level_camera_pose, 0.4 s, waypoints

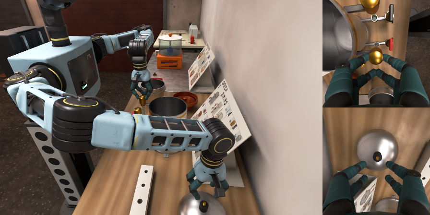R 129 513 320, 1 100 0, -100 1 -7, 41, tips 19 -29 131, 19 28 131, -19 29 131, -19 -29 131. L -93 413 744, 2 100 -1, -98 2 21, 23, tips 19 18 130, 19 -20 131, -19 -5 125, -19 5 125. Base. Camera 634, -1 55 84, 100 2 0
R532628330501600500400501493041t500500500i500500500m500500500r500500500 L477603436502600499402502521023t500500500i500500500m500500500r500500500 B500500500

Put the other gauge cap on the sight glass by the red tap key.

L480603433501600497464503593008t500471486i500546466m500527480r500473480
